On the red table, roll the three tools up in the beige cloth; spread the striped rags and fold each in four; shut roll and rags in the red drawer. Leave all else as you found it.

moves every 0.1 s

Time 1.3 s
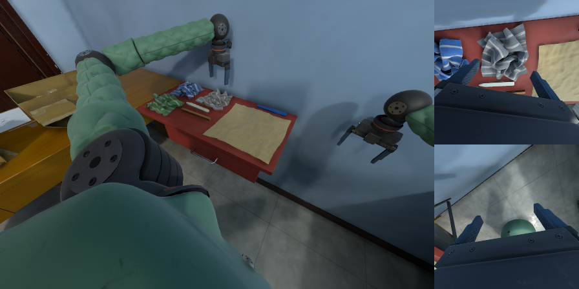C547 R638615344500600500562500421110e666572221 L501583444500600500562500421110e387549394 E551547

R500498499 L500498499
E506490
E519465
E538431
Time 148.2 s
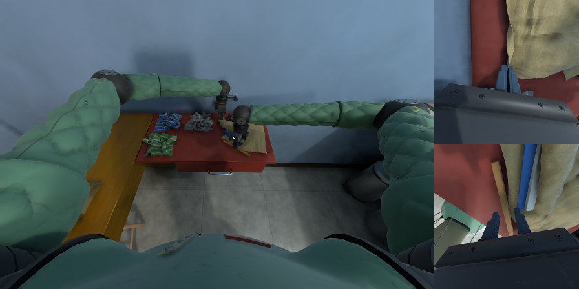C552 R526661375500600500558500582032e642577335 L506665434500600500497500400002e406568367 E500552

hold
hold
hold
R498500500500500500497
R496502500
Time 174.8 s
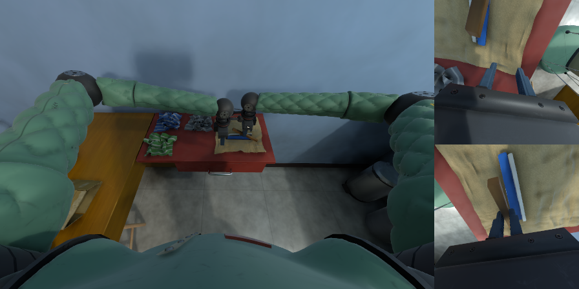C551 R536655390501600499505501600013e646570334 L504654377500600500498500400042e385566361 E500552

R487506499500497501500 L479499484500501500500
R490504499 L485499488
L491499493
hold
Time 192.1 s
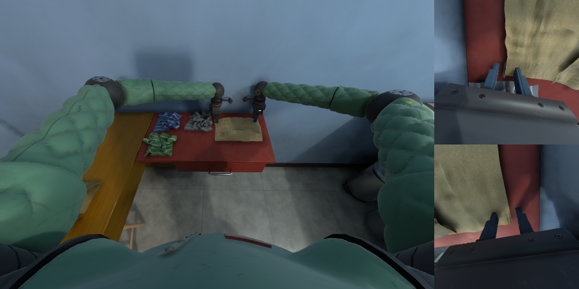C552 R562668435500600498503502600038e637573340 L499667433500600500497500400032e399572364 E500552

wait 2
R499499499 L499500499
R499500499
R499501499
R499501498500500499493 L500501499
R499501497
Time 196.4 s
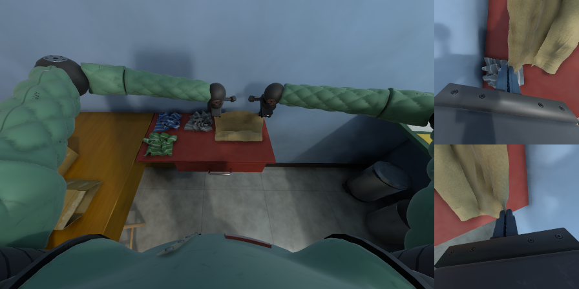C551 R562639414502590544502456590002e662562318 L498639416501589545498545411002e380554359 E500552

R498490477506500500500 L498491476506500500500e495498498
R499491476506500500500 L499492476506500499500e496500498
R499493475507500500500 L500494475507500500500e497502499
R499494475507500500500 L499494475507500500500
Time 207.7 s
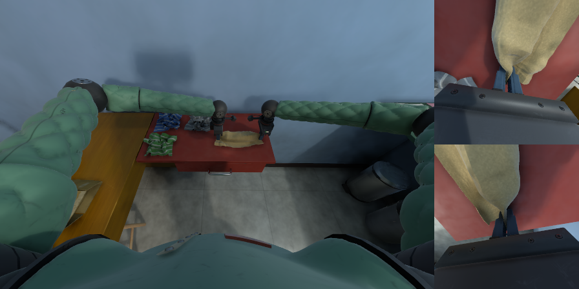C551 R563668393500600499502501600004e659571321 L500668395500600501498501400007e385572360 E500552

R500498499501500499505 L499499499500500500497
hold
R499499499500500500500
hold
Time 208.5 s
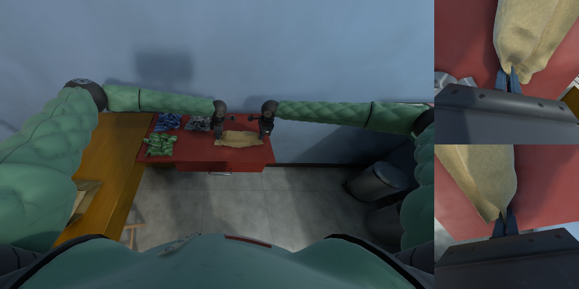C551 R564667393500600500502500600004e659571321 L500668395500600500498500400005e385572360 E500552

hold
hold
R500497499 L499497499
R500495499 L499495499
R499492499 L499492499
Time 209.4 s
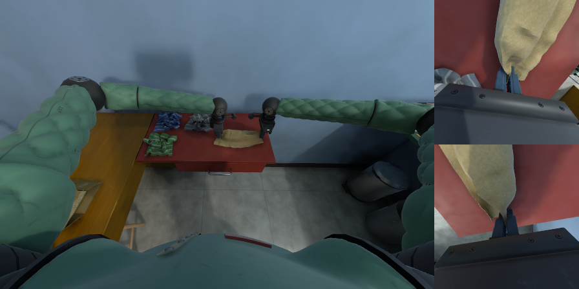C551 R564663393500600500502500600004e660569320 L500663395500600500498500400005e384570360 E500552

R500489500e497496505 L499489499e501495501
R500491500 L499491500e504498502
R499493499 L499493499
hold
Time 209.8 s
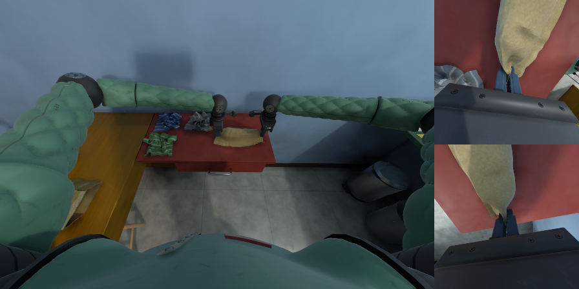C551 R564660393500600500502500600004e660567320 L500660395500600500498500400005e384567360 E500552

R499497499
hold
hold
hold
R500495499 L499495499
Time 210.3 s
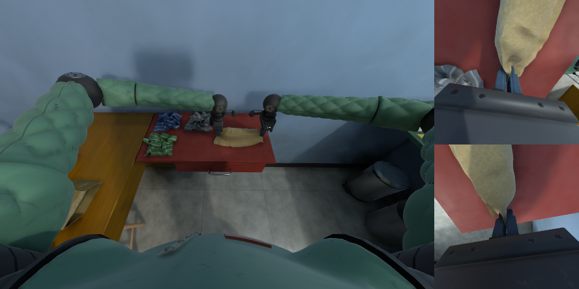C551 R564659393500600500502500600004e660567320 L500660395500600500498500400005e384567360 E500552

R500491499 L499492499
R500487499 L499488499
R499485499 L499485499
R499484499 L498483499
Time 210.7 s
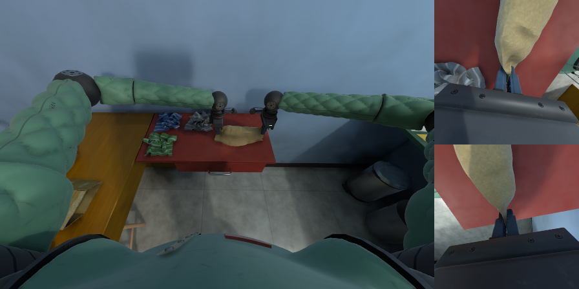C551 R564655393500600500502500600004e661565319 L500655395500600500498500400005e383565360 E500552

R500483499 L498483499
R500483499 L498484499
R500484499 L499484499
R499487499 L499487499e501496501
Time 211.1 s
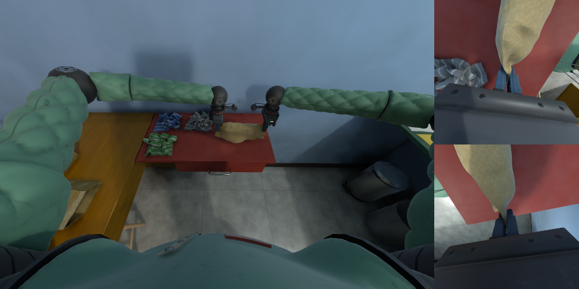C551 R564649393500600500502500600004e662563318 L500649395500600500498500400005e382562360 E500552

R499490499 L499490499e504496502
R499493499 L498494499
hold
L499499499
hold
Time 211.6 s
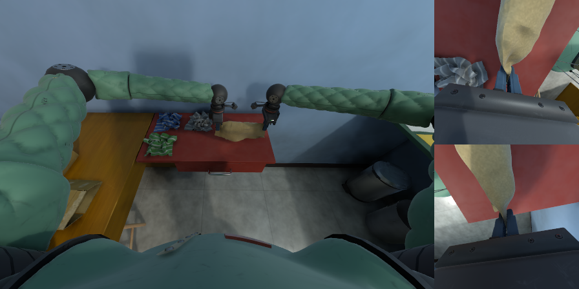C551 R564647393500600500502500600004e662562318 L499648395500600500498500400005e382560360 E500552

hold
hold
R503499496500503500500 L503498502500503500500
R507498492500506500500 L507497505500506500500
R513498488500509500500 L513497509500509501500
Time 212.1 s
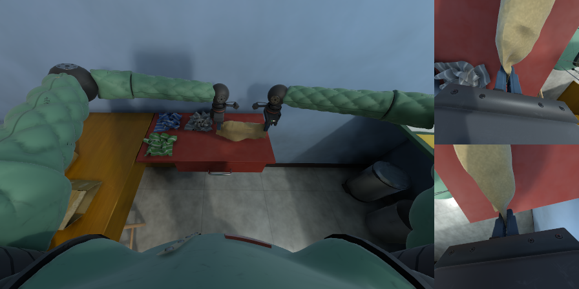C552 R566647391500600500508500600004e663562317 L502647396500600500492500400005e384560361 E500552

R515498485500511500500 L517497511501512502500
R516499484500513500500 L520498512501513502500
R515498484500513499500 L521498513501513501500
R514498485500513499500e508499489 L520499513501513501500
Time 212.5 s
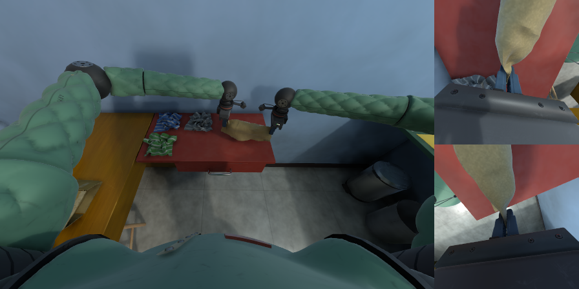C551 R573647385500600500525500597004e668562309 L510647402497600501474500403005e393560364 E500552

R512498486500513500500e508498489 L520499512501513501500e529500509
R512498486500513500500 L521498511501512502500
R512498485500512500500 L521498511501512502500
R511499485500512500500 L522498511501512501500
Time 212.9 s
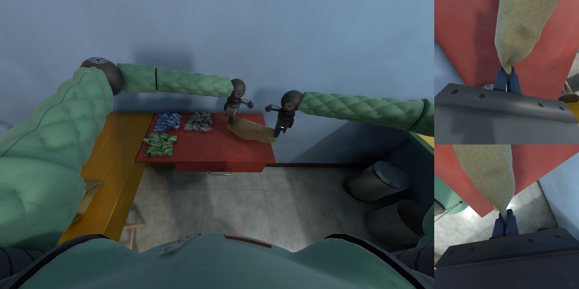C551 R578647379500600500542500591004e672561303 L519647407495600503457500410005e404559367 E500552

R510499486500512500500 L522498511501512501500
R509498488500512500500 L521498510501511501500
R508498488500511499500 L521499509501511501500
R508499488500511499500 L522499509501512501500e532503505
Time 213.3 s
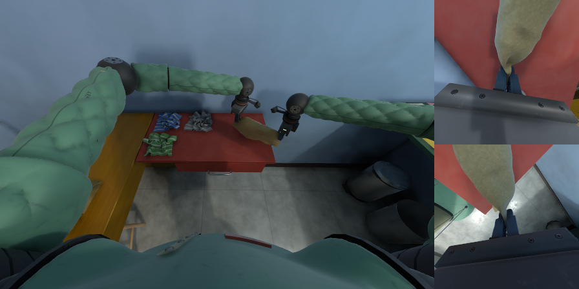C551 R582647374501600500557500582004e675561297 L529647411494600504443500418005e414560369 E500552

R508499488500511500500 L522499509502512501500e531503504
R508499488500511500500 L523498509502511501500e531503503
R507498488500511500500 L523498508502511501500e533505503
R506499489500511500500 L523499507501511501500e532505502
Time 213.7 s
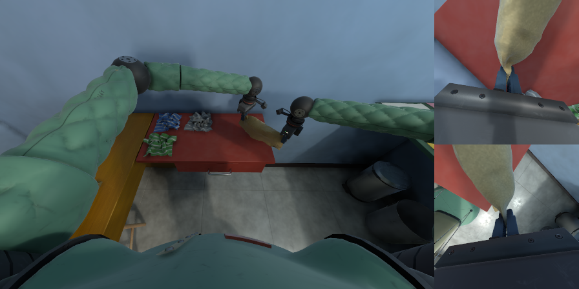C551 R585648370500600500570500572004e678561292 L538648415493599507430500429005e425559371 E500552

R506499490500511500500 L523499507501511501500
R505499491500511500500 L523498507502511501500
R505499491500511500500 L524498506502511501500
R505498491500511500500 L523499506501510500500
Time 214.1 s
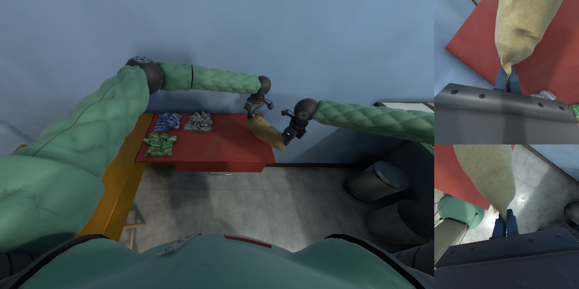C551 R587648366500600500580500560004e680561287 L548647418493599510420500440005e435560371 E500552

R505498491500511500500 L523499506501511500500
R504499492500511500500 L524499505502511501500e533505498
R503499493500510499500 L524498505502511501500e535504498
R503499493500510499500e501499498 L524498504502510500500e533506498
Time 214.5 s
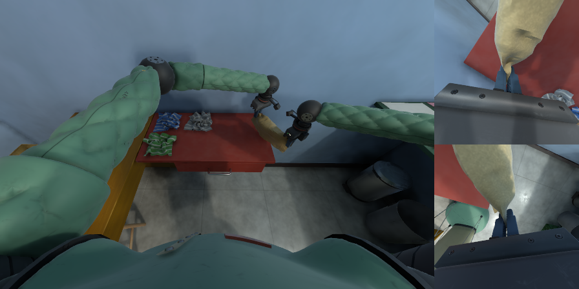C551 R589648364501600500588500547004e681561284 L559647421493599512412500453004e446559371 E500552

R503498493500510500500 L524499503502510500500e531508496
R503498493500511500500 L524499503502511500500e534508496
R503499493500511500500 L525499503502511501500
R503500494500510500500 L524499503502510500500
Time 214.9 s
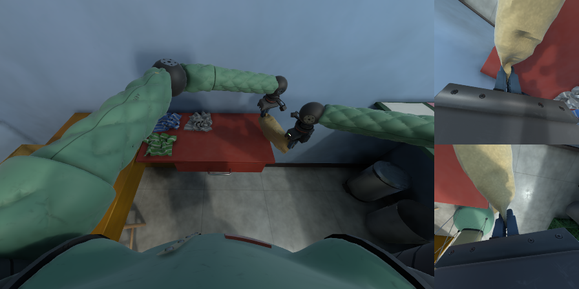C551 R591648361500600500594500533004e682560281 L569648422495599515406500467004e456561369 E500552

R503499495500510500500 L524499502502510500500
R503499496500511500500 L524499502501510500500
R502499496500511500500 L525498502502510500500
R502499496500510500500 L525498501502510500500
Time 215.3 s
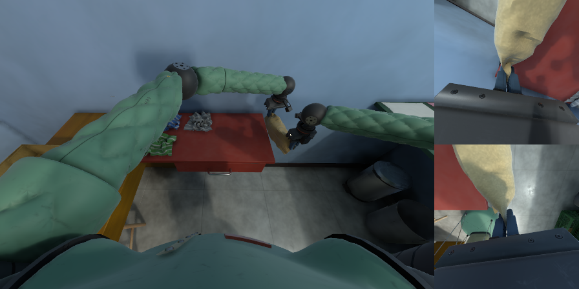C551 R592649360500600499598500518004e683561279 L580648424497598518402500481004e465563367 E500552

R502499496500509500500 L525498500502510500500e536507491
R502499497501509500500 L524499500502509500500e535508490
R502499497501509499500 L525498499502509500500e534509488
R502499498500509499500 L523498499502509500500e532510488
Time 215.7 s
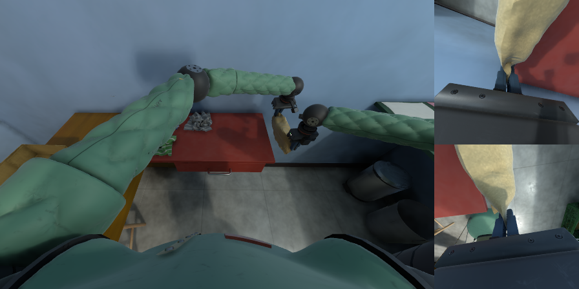C551 R593649359501600500600499506004e683561278 L590649424499598520400500494004e475564364 E500552

R501500498500509500500 L521500499501510499500e532511489
R500509498500507500500 L512510499501507499500
R499516499 L504517499501504500500
R497522499500501500500 L497522499
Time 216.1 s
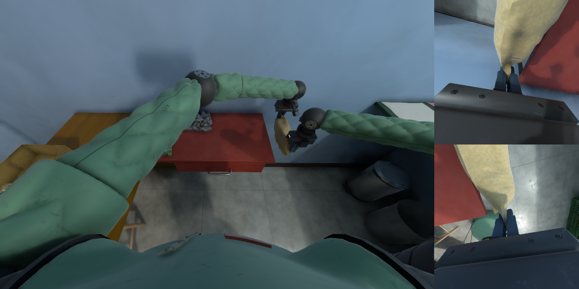C551 R593654359501600500600499498004e683562278 L595654424501598521400500503004e481566362 E500552

R495521499 L495520499
R493516499 L492515499
R491510499 L491509499
R493504499 L493503499
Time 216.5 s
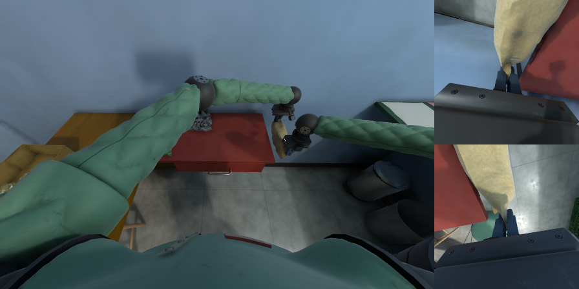C551 R591661359500600500600500497004e681565281 L592660424501598521400500503004e480571362 E500552

hold
hold
hold
hold
hold
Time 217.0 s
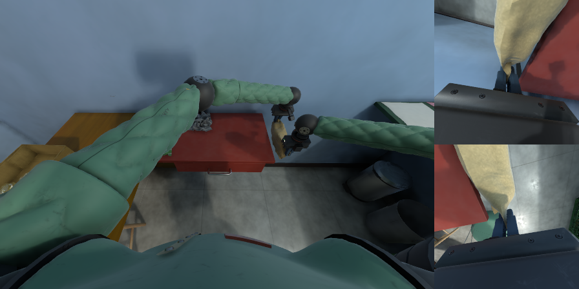C551 R591661359500600500600500497004e681565282 L592661424501598521400500503004e479571362 E500552

hold
L498497500
hold
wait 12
R496499499e498499506 L497499499
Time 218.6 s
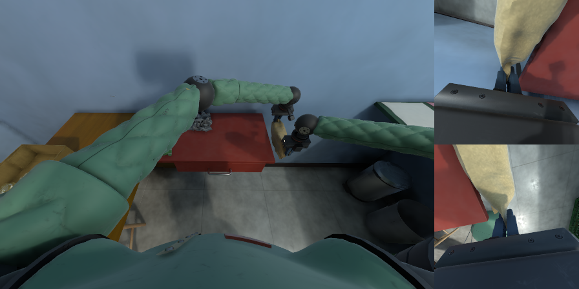C551 R591661359500600500600500497004e681565282 L592660424501598521400500503004e479571362 E500552

R493500499 L494501498
R490500499 L490502498
R488501498 L487503499499499500500
R486501499 L486502499
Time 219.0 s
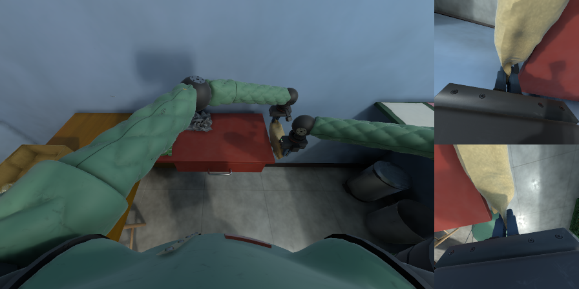C551 R587662359500600500600500497004e680566285 L589662424501598521400500502004e476572363 E500552

R485501499 L486501499e499504500
R485500499 L485500499
R485499499 L485498499
R486498499 L486498498
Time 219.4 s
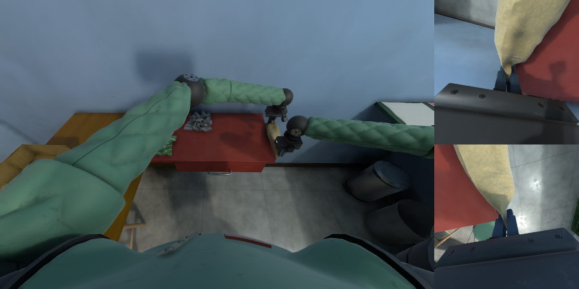C551 R582663359500600500600500497004e678568289 L583663424501598520400500502004e471570365 E500552

R485498499 L485498500
R485499499 L485498499
R486499499 L485498500
R486499499e493503513 L485498499
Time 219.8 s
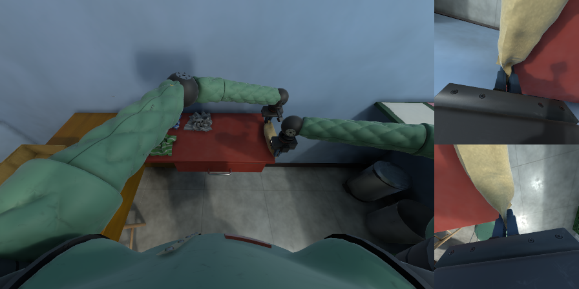C551 R576663359500600500600500497004e676569293 L578663424501598520400500502004e465570366 E500552

R485499499e492501515 L485499499
R485499499 L485499499
R485499499 L485499499
R486500499 L486499499
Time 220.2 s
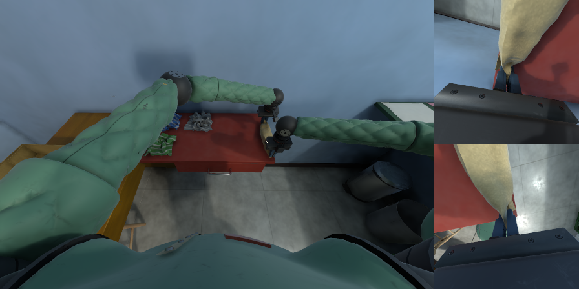C551 R570663359500600500600500498004e673570298 L572663424501598521400500502004e459569368 E500552

R486500499 L486500499e496503500
R486501499 L486501499
R486501499 L486501499
R486502499 L485503499
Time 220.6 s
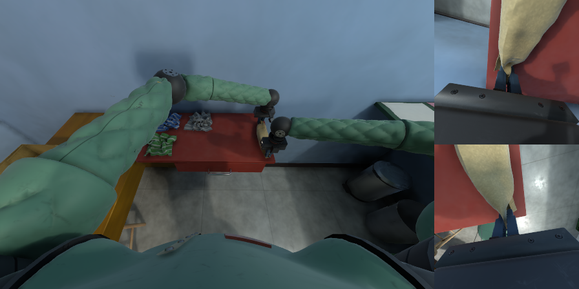C551 R565664359500600500600500497004e670572303 L566664424501598521400500502004e454568369 E500552

R486503499 L486503499
R489503499 L489503499
R492502499 L492502499
L495501499
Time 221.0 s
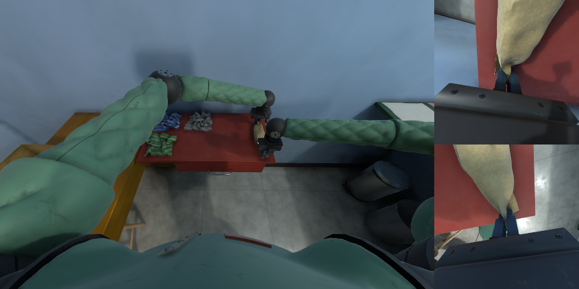C551 R561666359500600500600500497004e668574306 L562666424501598520400500502004e450569369 E500552

R498499499 L498499499
hold
R499499499
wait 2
R499499499500500500510 L499499499500500500510
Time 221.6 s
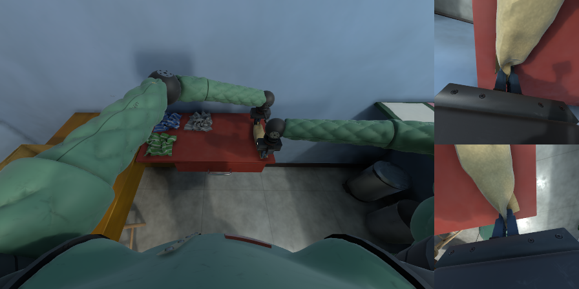C551 R560666359500600500600500497004e668574306 L562666424501598520400500502004e450569369 E500552

R499500499500500500514 L499500499500500500513
hold
hold
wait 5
R499496497 L499496501502500500503
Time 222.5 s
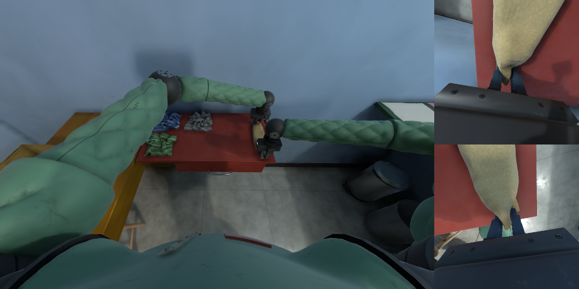C551 R560667359500600500600500497018e668574306 L562667424500598520400500502017e450570369 E500552

R499493494500500500504 L499492503503500500505
R499488491 L499488505504500500500
R499485490500500500506 L499485506505500500500
R499483491 L499482505505500500500e505492500
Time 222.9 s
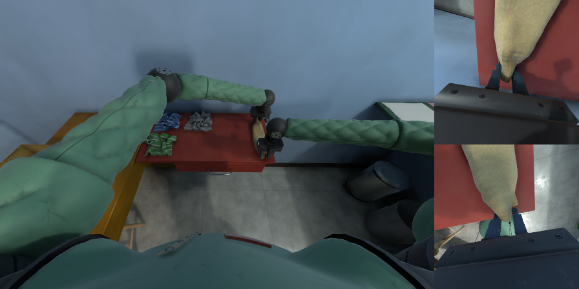C551 R560663357500600500600500498024e669573305 L562663426500597526400500502022e449567369 E500552

R499482494 L499480502504500500500e504491500
R499481496 L500480500e505494500
R499480497 L500480499e505496500
R499481498 L499480498e503497500
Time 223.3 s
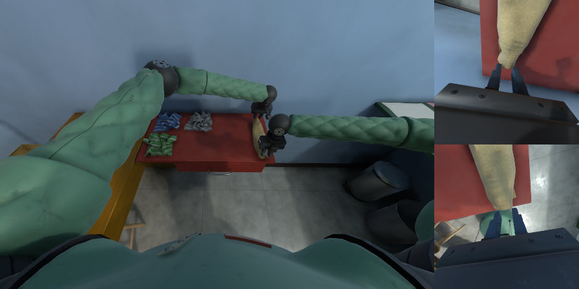C551 R560656355500600500600500497024e670570303 L562656427500596529400500502022e448561370 E500552

R499480498 L499480498e504496500
R499481497 L499481497e502495499
R499481498 L499480497e504495500
R499485499 L499484496e502497499
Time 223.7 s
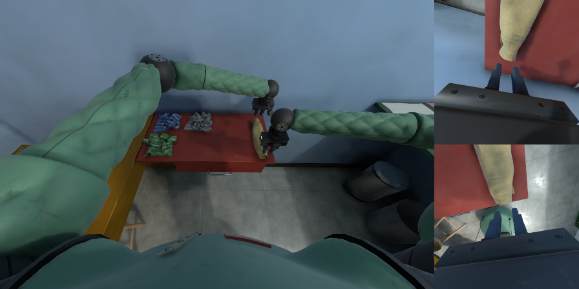C551 R560648355500600500600500497024e671567303 L562648427500596529400500502022e447557371 E500552

R499489499 L499489496
hold
L499497499
hold
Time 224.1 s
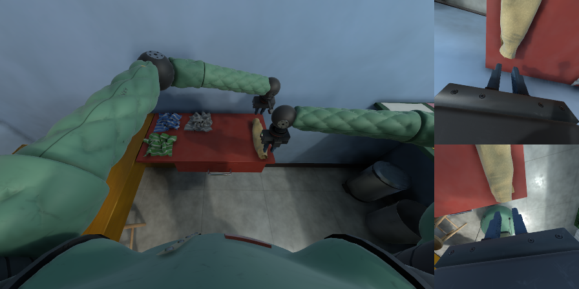C551 R560646355500600500600500497024e672566303 L562646426500596529400500502022e446556371 E500552

R499498499
L498498498500500499503
L495496497500497499500
R498497499500500500503 L490494495499493498504
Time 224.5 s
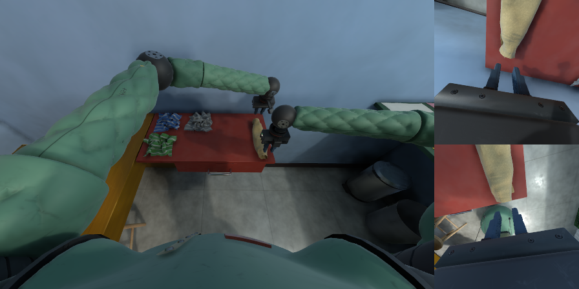C551 R560646355500600500600500497024e671566303 L561646426501596529400500500025e445556371 E500552

R496496499 L485491492499488497500
R495496500 L480489490498485496500
R495496500500500499503 L479488490498484496500
R495495500500500499505 L478488490497483496504e484498500
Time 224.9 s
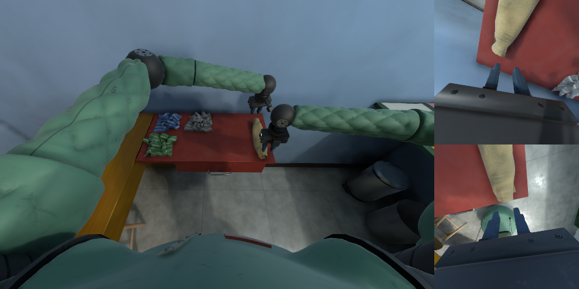C551 R559645355500600499600500497030e671566304 L554642422500596526402505481028e437554371 E500552

R495495500 L478488490497483496500e484500500
R495495501 L478488490498483496503e484502500
R495495501e497498506 L478490490498483496500e483503499
R494495501501500500505 L477490490497483496500
